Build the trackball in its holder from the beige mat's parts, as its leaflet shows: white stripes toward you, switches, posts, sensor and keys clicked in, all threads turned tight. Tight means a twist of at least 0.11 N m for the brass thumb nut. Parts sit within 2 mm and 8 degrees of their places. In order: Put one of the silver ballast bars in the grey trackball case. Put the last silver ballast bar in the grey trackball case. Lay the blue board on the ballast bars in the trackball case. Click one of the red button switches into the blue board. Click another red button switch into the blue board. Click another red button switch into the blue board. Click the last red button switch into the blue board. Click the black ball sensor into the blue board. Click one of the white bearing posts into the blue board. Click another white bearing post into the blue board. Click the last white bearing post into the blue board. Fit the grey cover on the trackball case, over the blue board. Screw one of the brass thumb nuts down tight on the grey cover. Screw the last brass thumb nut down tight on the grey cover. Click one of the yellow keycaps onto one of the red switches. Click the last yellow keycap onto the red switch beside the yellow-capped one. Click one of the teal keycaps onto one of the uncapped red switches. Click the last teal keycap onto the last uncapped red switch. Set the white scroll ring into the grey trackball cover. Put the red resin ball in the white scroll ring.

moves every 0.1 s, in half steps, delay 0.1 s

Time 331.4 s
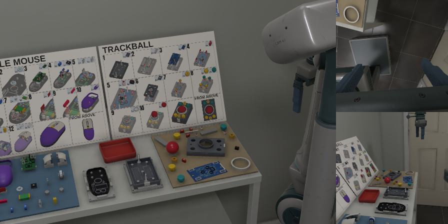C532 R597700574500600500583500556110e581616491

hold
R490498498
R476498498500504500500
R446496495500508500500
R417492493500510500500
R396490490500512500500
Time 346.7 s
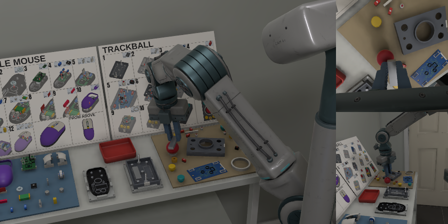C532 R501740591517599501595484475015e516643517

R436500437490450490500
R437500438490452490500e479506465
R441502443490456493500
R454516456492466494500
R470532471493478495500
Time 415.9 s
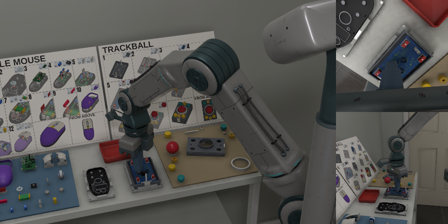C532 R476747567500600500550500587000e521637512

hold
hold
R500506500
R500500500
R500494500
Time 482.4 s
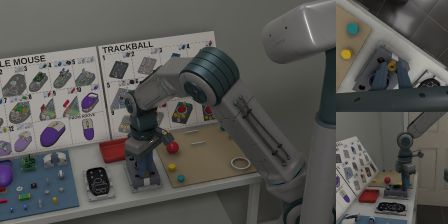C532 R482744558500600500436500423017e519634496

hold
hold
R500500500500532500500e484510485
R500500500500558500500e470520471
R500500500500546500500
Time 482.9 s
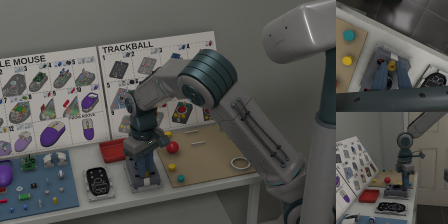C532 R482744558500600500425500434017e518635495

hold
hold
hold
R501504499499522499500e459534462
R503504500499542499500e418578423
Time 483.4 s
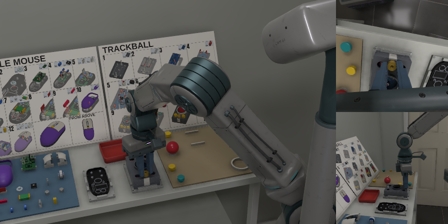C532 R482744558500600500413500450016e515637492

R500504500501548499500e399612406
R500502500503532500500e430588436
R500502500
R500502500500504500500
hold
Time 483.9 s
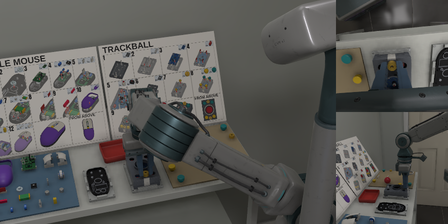C532 R482744558500600500403500475016e499654477

hold
R500500500
R500500500500502500510
R500500500500502500507
hold
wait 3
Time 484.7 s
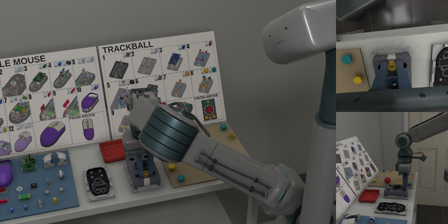C532 R482744558500600500403500476023e499655477

R500496500
R501486501500498500500
R504474504500494500500
R521474516500474500500e511482512
R536480530500452500500
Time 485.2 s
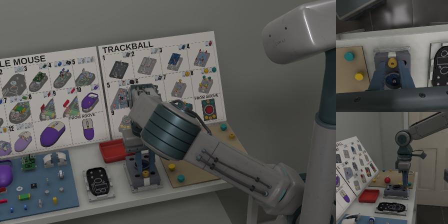C532 R482740558500600500404500473023e500653477

R548490540500436500500
R552498544500430500503
R553500546500428500500
R553500546500428500500
R553500546500428500500
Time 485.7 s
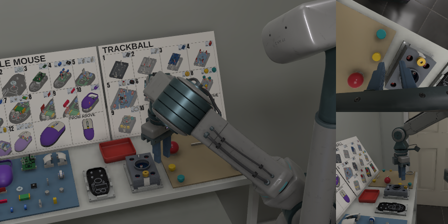C532 R495739569500600500435500424026e506645487

R553502546500426500500
R553500546500426500500e529482552
R553500546500428500500
R552500544500428500500
R553500546500428500500
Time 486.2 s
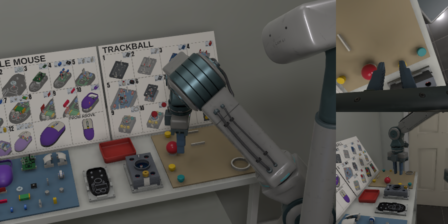C532 R509739580501600500494500400026e514640501

R553500546500426500500
R553500546500426500500
R552500544500426500500
R552500544500428500500
R553500546501428501500
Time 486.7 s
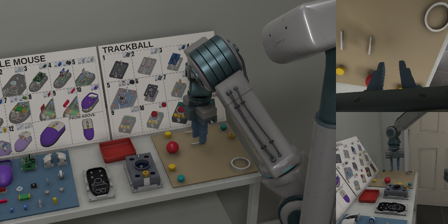C532 R523739592501600500557500418026e524636515

R553500546501428501500
R553500546500428500500e532502544
R552502544500426500500e529506544
R552502544500426500500
R553500546500428500500
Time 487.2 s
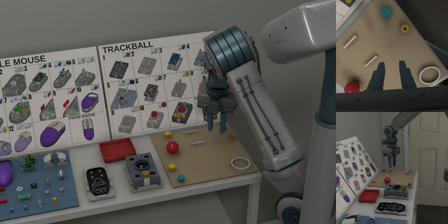C532 R536740604500600500595500469026e533636526

R551502543500432500500
R545508540500438500500
R534522528500452500500
R522536518500470500500
R508536509500484500500
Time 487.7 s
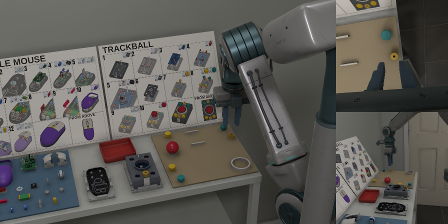C532 R548743613500600500598500521026e542638537

R503526503
R500514500
hold
hold
hold
R500502500500492500500
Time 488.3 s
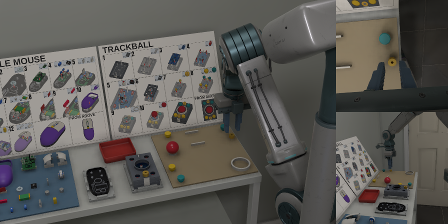C532 R548747614500600500597500525026e542640540

R500504500500482500500
R501508499500472500500
R501512499500464500500
R501516499500462500500
R500518500500468500500
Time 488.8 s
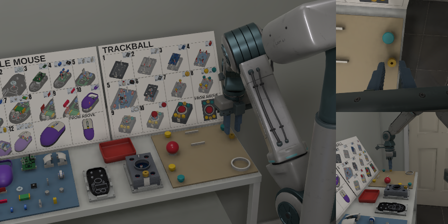C532 R549749614500600500591500542026e544640541

R500518500500480500500
R500516500
hold
hold
hold
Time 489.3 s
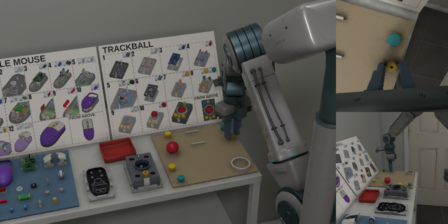C532 R549753614500600500583500556026e545641543

R500500500501500501474
hold
hold
hold
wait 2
R500486500
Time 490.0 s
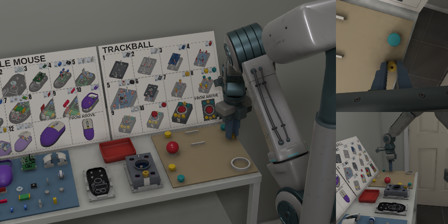C532 R549753614500600500583500556017e545641543

R496470498500496500500
R482456492500480500500
R465454483499460499500
R451466477499442499500e497480470
R443482471500430500500e495484474
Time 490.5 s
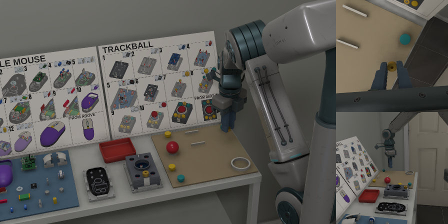C532 R544744612500600500570500571017e546637539

R439492469500426500500
R440494471500426500500
R437494471500426500500
R437494471500424500500
R439494469500424500500
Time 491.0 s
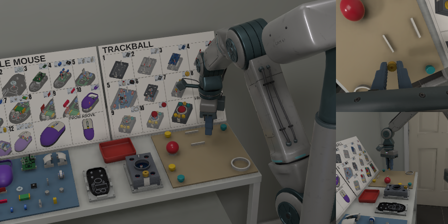C532 R528742604500600500512500599017e545634534

R440492471499426501500
R437492471499426501500
R437494471500426500500
R437494471501426501500
R437494471501426501500
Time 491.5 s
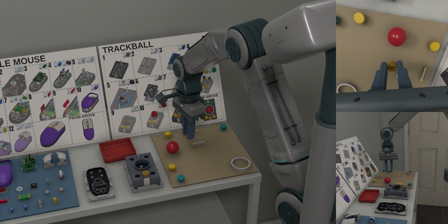C532 R512741596500600500447500585017e545633531

R440492471499426501500e487502495
R439494469500426500500
R437494471500426500500
R437494471500426500500
R439494472499426501500
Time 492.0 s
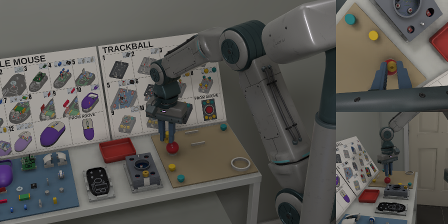C532 R496739589500600500406500533017e542633530

R440494471499426501500
R442492472501426501500
R443494471501430501500
R450496475500440500500
R461500482500454500500
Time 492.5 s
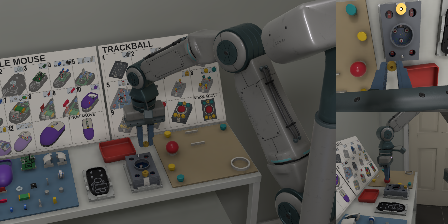C532 R480737582500600500405500469017e539636532

R476508489500472500500
R490514495500488500500
R497512500
hold
hold
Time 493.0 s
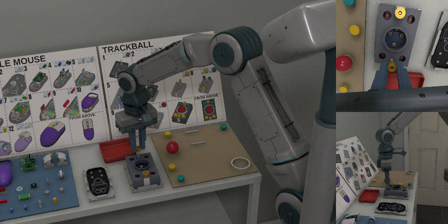C532 R476739580500600500412500453017e537638533

hold
R501506499
R501514499
R501518499
R500516500
hold
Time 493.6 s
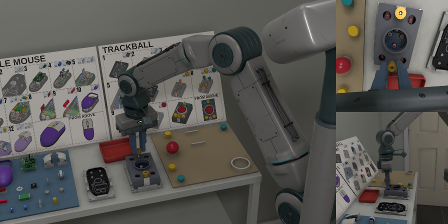C532 R476742580500600500412500453017e537638534

hold
hold
R500500500500506500500
R500502500500538500500
R500502500500572500500
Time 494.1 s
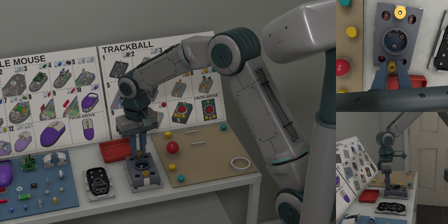C532 R476743580500600500410500457017e536639534

R500502500500592500500
R501504501500596500500
R501504501500596500500
R500504500500596500500
R500502500500596500500
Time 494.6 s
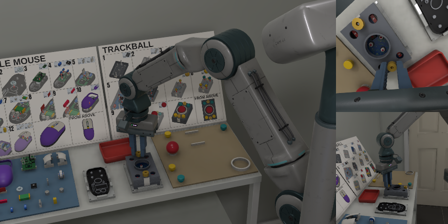C532 R476744580500600500407500536017e532639530

R500504500500596500500
R500504500500596500500
R500504500501598499500
R500504500501598499500
R501504499500596500500
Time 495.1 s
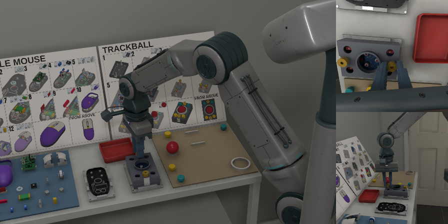C532 R476744580500600500468500595017e528639526

R501504499500596500500
R501502499499596499500
R501502499499596499500
R500504500500596500500
R500504500500596500500
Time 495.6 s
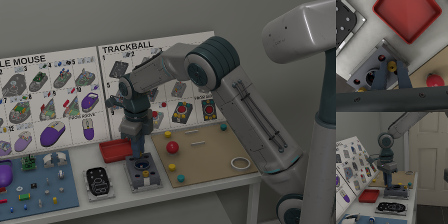C532 R476744580500600500551500586017e523639521

R500502500500596500500
R500502500500598500500
R501504499500598500500
R501504499500596500500
R501504499499596499500
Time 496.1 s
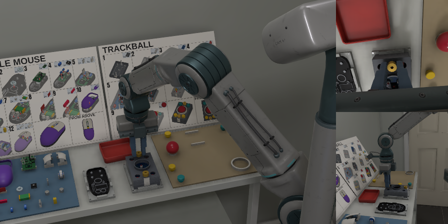C532 R476744580500600501599500517017e518641516

R500502500499596499500
R500504500500596500500
R500504500500596500500
R501504499500596500500
R501502499500596500500
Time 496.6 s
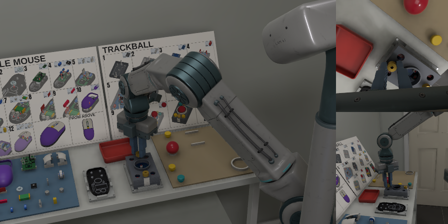C532 R476744580500600500577500436017e512644511

R500502500500598500500
R500504500499598499500
R500504500499596499500
R500502500500596500500
R500502500501596499500
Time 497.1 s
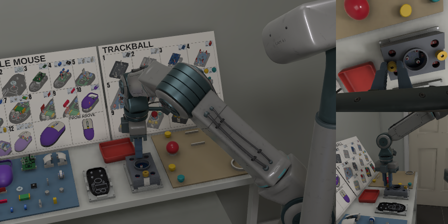C532 R476744580500600500501500400017e507648507

R500504500501596499500
R500504500500596500500
R500504500500596500500
R500504500499596499500
R500504500499586499500
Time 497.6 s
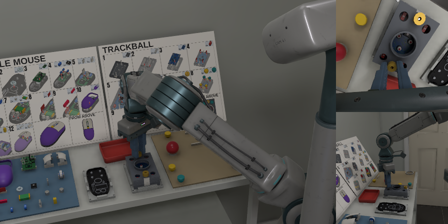C532 R476744580500600500425500434017e502652502

R500502500500552500500
hold
hold
R500502500500450500510
R500500500500402500507
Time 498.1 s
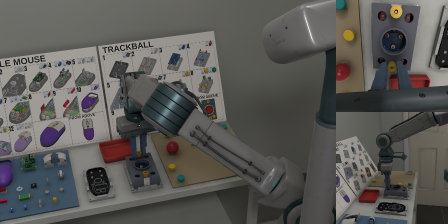C532 R476744580500600500409500459017e499655500

R500500500500380500500
R501496501500378500500e526476519
R500498500500378500500
R500500500500378500500
R501498501500378500500
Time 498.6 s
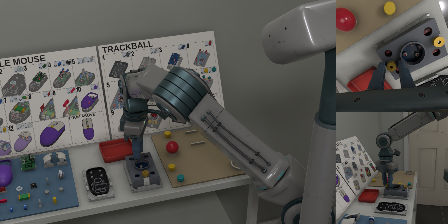C532 R476744580500600500492500400024e505649505

R500498500499378501500
R500500500499378501500
R500500500500380500500
R501500499500380500500
R500500500500378500500e523486522
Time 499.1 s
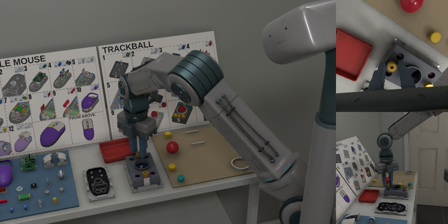C532 R476744580501600500585500447024e513643512

R501500501499378501500
R500500500499378501500
R500500500500378500500
R500498500500378500500
R500498500500380500500
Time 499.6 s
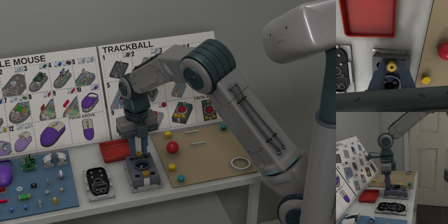C532 R476744580500600500586500551024e520640518

R500500500500380500500
R500500500500378500500e522496521
R500500500500378500500
R500500500499378501500
R500500500499380501500
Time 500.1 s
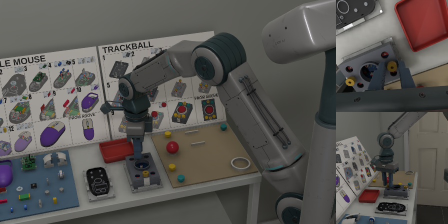C532 R476744580500600500495500600024e527639525

R500500500500380500500
R500500500500378500500
R501500499500378500500
R501500501500378500500
R500500500500378500500e520502522
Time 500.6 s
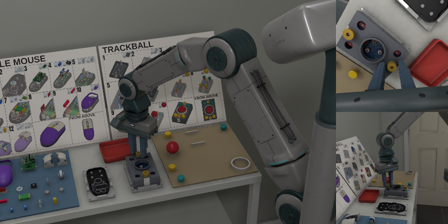C532 R476744580500600500409500542024e533639532

R500500500500378500500
R500498500499380501500
R500500500499384501500
R500500500500402500500
R501500499500424500500e522510523
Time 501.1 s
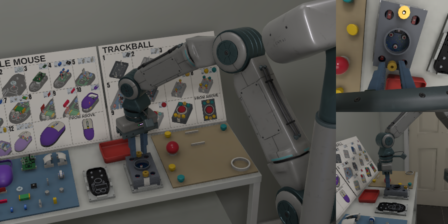C532 R476744580500600500419500442024e539640539

R501500499500438500500e530514535
R501500501499444501500e543526553
R499500501499464501500e534522542
hold
hold
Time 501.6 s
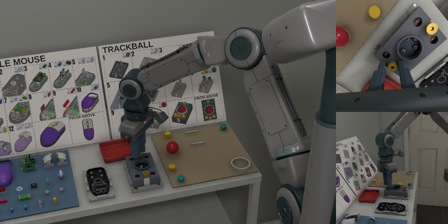C532 R476744580500600499454500411024e547645548

hold
R501500501500548500476e503502503
R503500500501596499500
R501500499501620499500
R501500499500622500500
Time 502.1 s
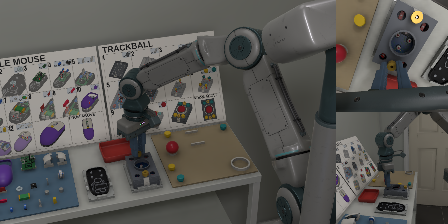C532 R476744580500600500421500439016e547644548

R500502500500622500500
R500502500500622500500
R500502500499622499500
R500502500499622499500
R500502500500622500500
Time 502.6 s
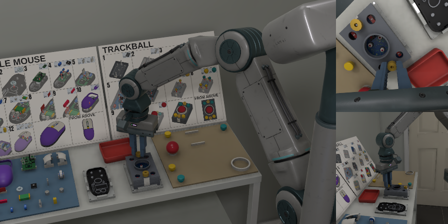C532 R476744580500600499409500542016e541641540

R500502500501622499500
R500502500500622497500
R500502500499622499500
R500502500500622500500
R500502500500622500500
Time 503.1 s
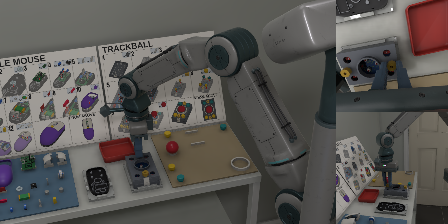C532 R476744580500600500495500600016e535639533

R500502500501620499500
R500502500501620499500
R500502500500622500500
R500502500500622500500
R500502500500622500500
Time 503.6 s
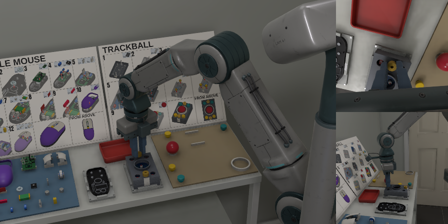C532 R476744580500600500586500551016e528638526

R500502500500622500500
R500502500500622500500
R500502500500622500500
R500502500499622499500
R500502500499620499500
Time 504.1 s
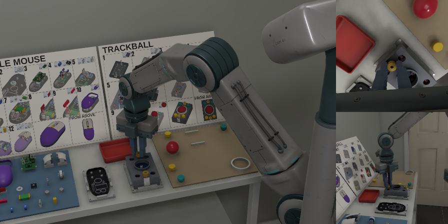C532 R476744580500600500585500447016e522639520

R500502500501620499500
R500502500501622499500
R500502500500622500500
R501502499500622500500
R501502499500622500500e463522466
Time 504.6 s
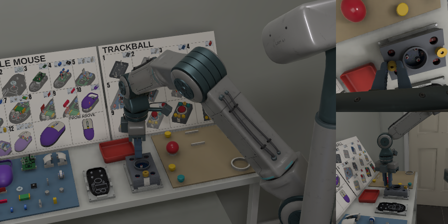C532 R476744580500600500493500400016e515642514

R501502499499622499500
R501502499500620497500
R501502499500612497500e459532467
R500502500501574499500
hold
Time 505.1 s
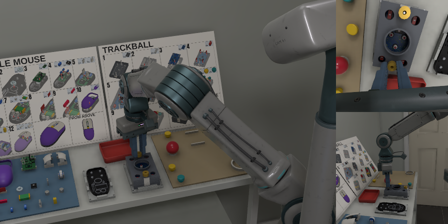C532 R476744580500600500410500455016e506648506

R501502499500504500500
hold
R501502499499492499510
R501502499499452499508
R501500501500406500500
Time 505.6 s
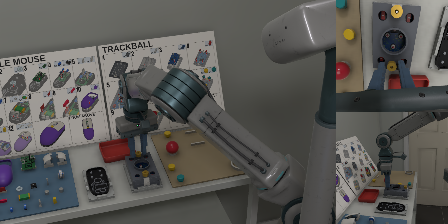C532 R476744580500600500410500456026e505649504

R501498501499382501500
R500498500499378501500e526480522
R500500500500378500500
R500500500500378500500
R501500501499380501500
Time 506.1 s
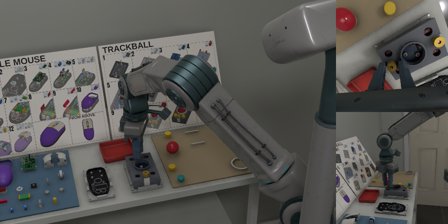C532 R476744580501600500493500400024e511645510

R501500501499380501500
R500498500500378500500
R501498499500378500500
R500500500499378501500
R501500501499378501500
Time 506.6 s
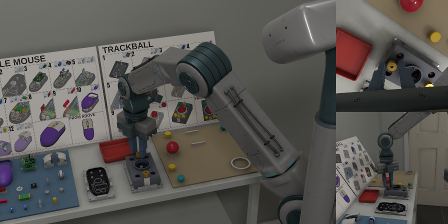C532 R476744580501600500585500447024e518641516

R500500500500378500500
R500500500500380500500
R500500500499380501500
R501498501499378501500
R500498500500378500500
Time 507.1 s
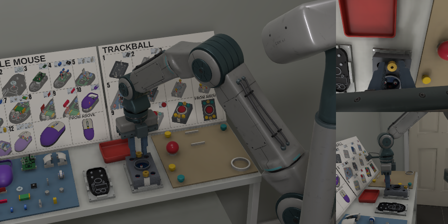C532 R476744580500600500586500550024e525639523

R499500499500378500500
R500500500500378500500
R501500501500380500500
R500500500500380500500
R500500500499378501500e520502522
